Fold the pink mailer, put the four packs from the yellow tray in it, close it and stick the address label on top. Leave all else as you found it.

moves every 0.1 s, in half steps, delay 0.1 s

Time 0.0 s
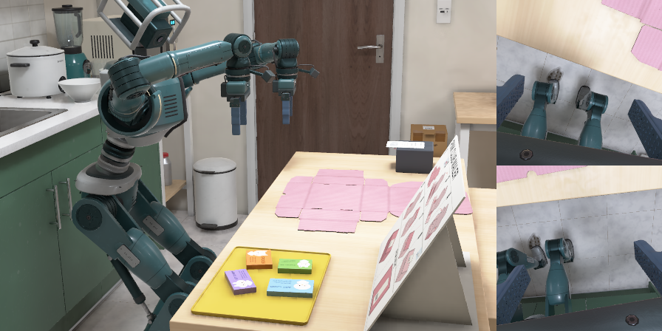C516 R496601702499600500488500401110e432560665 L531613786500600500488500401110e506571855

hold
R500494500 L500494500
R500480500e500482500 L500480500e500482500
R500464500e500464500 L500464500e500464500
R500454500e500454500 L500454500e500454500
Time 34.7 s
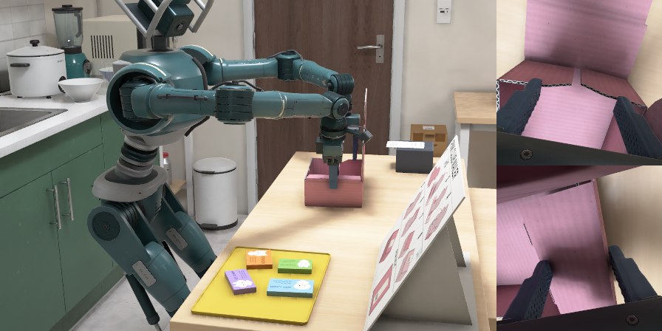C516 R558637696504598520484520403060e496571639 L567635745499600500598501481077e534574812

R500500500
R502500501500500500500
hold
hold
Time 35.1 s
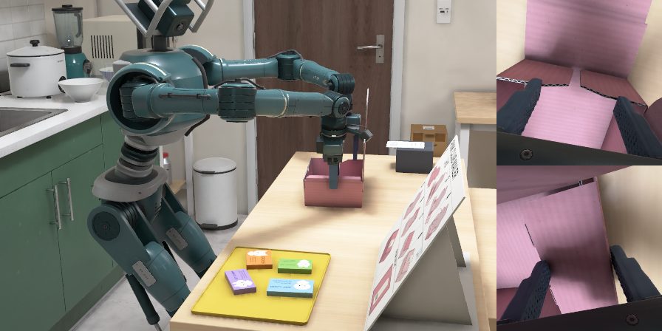C516 R558637695503598519484519403063e497571640 L567634745499600500598501481077e534574811

hold
R499508497493500500490
R499516497484500502479
R498524496482500502500
R499530494482500502477
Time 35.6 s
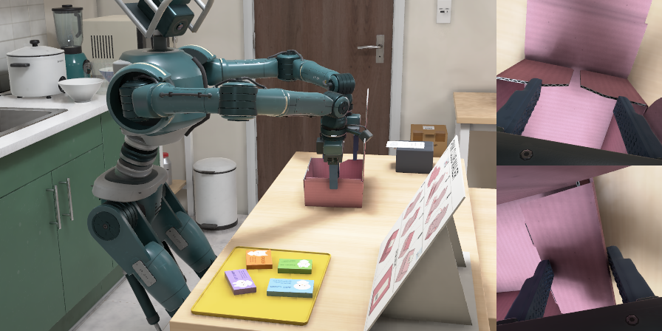C516 R558639695502599512484512402049e498570643 L567634745498600500598502481077e534574811

R501530491481502492500
R503526492480502480487
R503514488478500471500
R504506486479500467492
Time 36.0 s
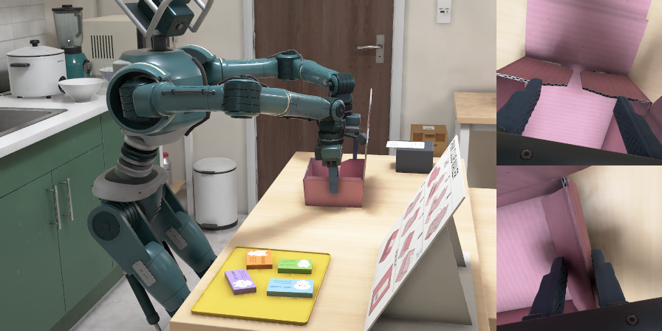C516 R558643693512599497483499401024e499568644 L567634745499600500598501480076e534574811

R505504482481502464500 L499508502
R505502482483502460490
R505504482483502460500
R505510484485502464500 L500508500502500501500
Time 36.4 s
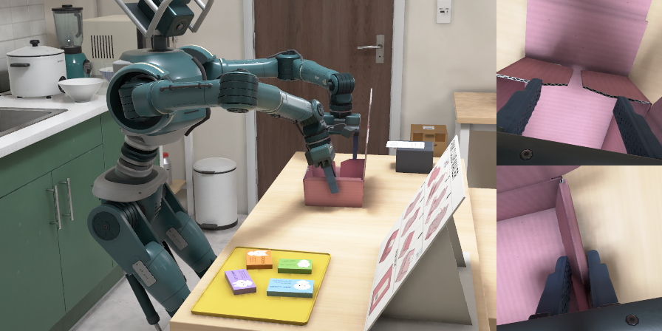C516 R558643691537592486483492402017e497564641 L567634745499600500598501480076e534574812

R505524489490504472500
R505538489493504481500e510516511
R504552491494504491508e513524516
R502556494
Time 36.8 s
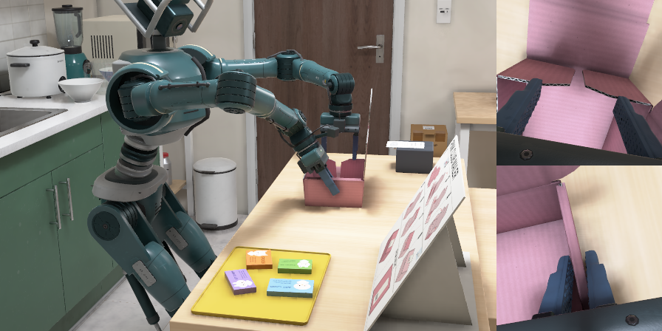C516 R559645690554582482481490402014e497566641 L567634745499600501598501480076e534574811

R501540496
hold
R502528497
hold
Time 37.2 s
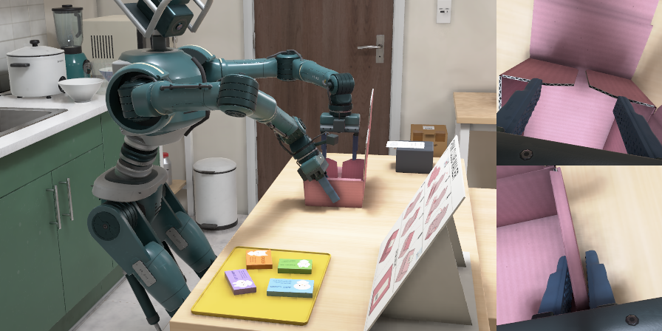C516 R559648690552583481480490402015e498567642 L567634745499600500598501480076e534574811

hold
hold
R502534497497500498490
R502542497
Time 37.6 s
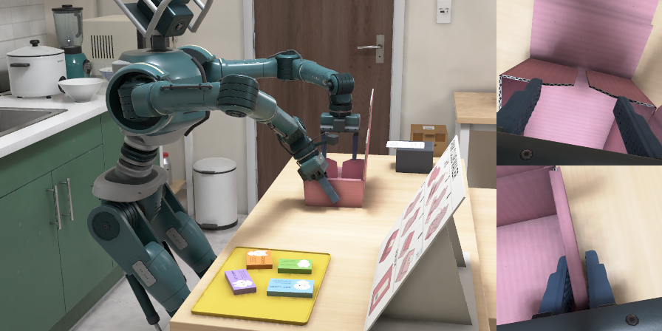C516 R559648690552583481480490403015e498568642 L567634745499600500598501480076e534574811

hold
R502542497494502498493
R503542495492502497495
R503542495489502498506
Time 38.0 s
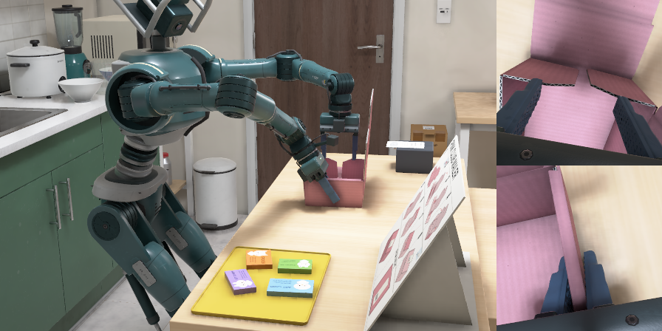C516 R559649690553583484481493402012e497568640 L567634745499600501598501480076e534574811

hold
R503536495
hold
hold
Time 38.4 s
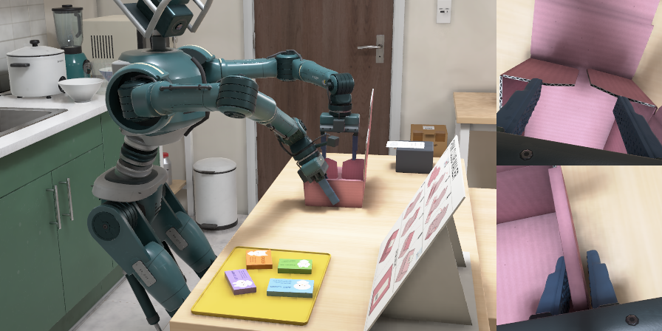C516 R558649690552584482482490402018e497568641 L567634745499600501598501480076e534574811

L492486526498516499460
L484466550499530497460
L491470554499536497460
L501492546500538500460
